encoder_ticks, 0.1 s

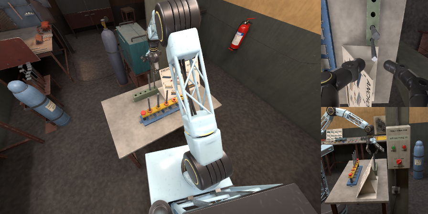R joints -10 41 -8 82 7 55 -17, 842 76 292, 5 2 -100, 95 29 6, 34, tips 0 -30 176, 30 123 159, 0 28 178, -30 123 159. Torso joints 608. Camera 11 189 929, 57 -12 -82, -20 -98 0
1933,2514,1961,2977,2133,2671,1857,34,0,-30,176,30,123,159,0,28,178,-30,123,159,608

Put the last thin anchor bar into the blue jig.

1934,2519,1962,2979,2133,2663,1857,28,0,-25,176,30,125,157,0,23,178,-30,125,156,608
